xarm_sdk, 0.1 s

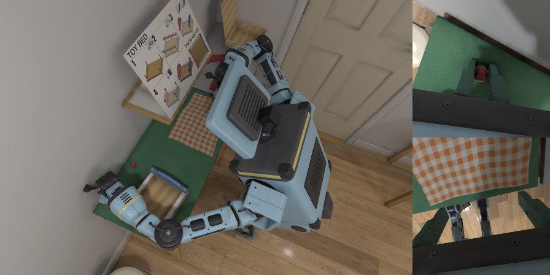R 398 -169 966, 0 0 -100, 0 -100 0, 110. L 678 417 796, 20 6 -98, 26 -96 0, 20. Base. Camera 206 596 1965, 15 -48 -86, -91 -40 6
right.set_servo_cartesian([398.0, -169.0, 966.3, 180.0, 0.0, -0.1])
right.set_gripper_position(850)
left.set_servo_cartesian([678.1, 416.8, 796.3, -179.8, -11.9, 15.2])
left.set_gripper_position(157)
base.move(0.0, 0.0, 0.0)

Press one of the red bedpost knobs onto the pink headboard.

left.set_servo_cartesian([672.5, 419.6, 813.5, -179.8, -12.0, 14.4])
left.set_gripper_position(1)
base.move(-0.1, 0.0, 0.0)
